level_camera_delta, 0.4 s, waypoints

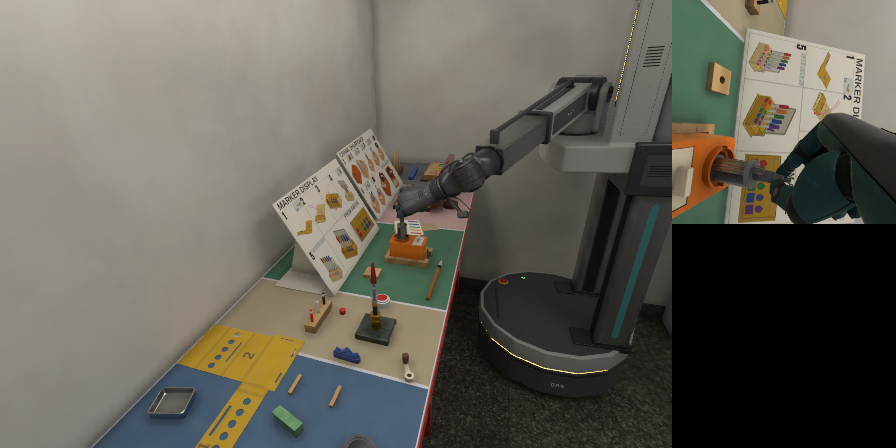R 163 465 997, -20 68 71, -97 -3 -25, 0, tips 16 45 120, 16 63 122, 7 33 70, -8 28 64, -17 31 56. Base. Camera 1413, -4 43 90, 100 9 0

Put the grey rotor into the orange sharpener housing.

R500509500500500500501t501513494i502486496m500500499r500500500l501500500
